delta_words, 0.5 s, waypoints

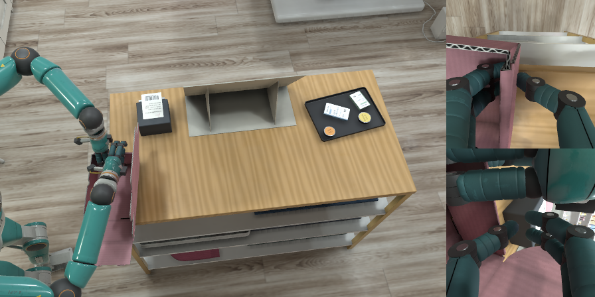R -340 1282 682, 6 41 91, 0 -91 41, 7, tips 0 -11 144, 12 13 146, -12 13 146. L -410 1349 683, -1 100 -8, -8 8 99, 3, tips 0 2 142, 12 -18 146, -12 -19 146. Base. Camera 2203, 1 88 47, 100 -1 0

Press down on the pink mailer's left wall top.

R down 21 away 2 tipaway 0 open 9t500490503i500500500m500500500 L left 1 down 2 near 1 tipaway 9 tipleft 1 close 3t500487493i500517493m500516494 B500500500
